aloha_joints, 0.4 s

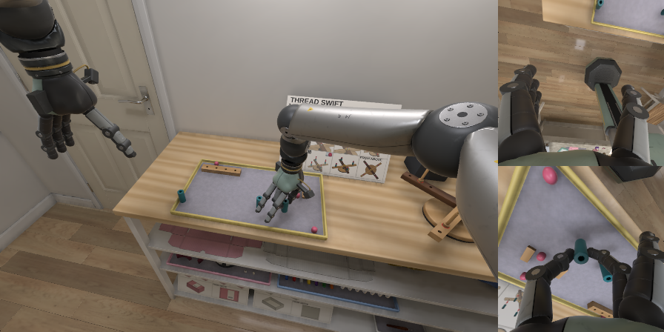R joints 103 5 -119 66 -69 23 22, 628 -51 65, 0 0 -100, -65 76 0, 16, tips 0 -18 144, 23 90 139, 0 16 146, -23 91 138. L joints -15 143 25 102 -76 49 -141, 471 368 354, 0 0 -100, 0 -100 0, 126, tips 0 76 145, 23 -74 147, 0 -74 147, -23 -74 147. Torso joints 725. Base. Camera 140 12 612, 77 9 -64, 11 -99 0
[-0.258, 2.503, 0.435, 1.789, -1.325, 0.863, -2.469, 1.00, 0.000, 0.076, 0.145, 0.023, -0.074, 0.147, 0.000, -0.074, 0.147, -0.023, -0.074, 0.147, 1.794, 0.086, -2.079, 1.151, -1.201, 0.395, 0.376, 0.12, 0.000, -0.018, 0.144, 0.023, 0.090, 0.139, 0.000, 0.016, 0.146, -0.023, 0.091, 0.138, 0.725, 0.000, 0.000, 0.000]

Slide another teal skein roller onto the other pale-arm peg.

[-0.258, 2.503, 0.436, 1.789, -1.326, 0.863, -2.469, 1.00, 0.000, 0.076, 0.145, 0.023, -0.074, 0.147, 0.000, -0.074, 0.147, -0.023, -0.074, 0.147, 1.876, 0.281, -2.085, 1.328, -1.220, 0.381, 0.392, 0.01, 0.000, -0.005, 0.139, 0.023, 0.081, 0.144, 0.000, -0.005, 0.137, -0.023, 0.080, 0.145, 0.725, 0.000, 0.000, 0.000]
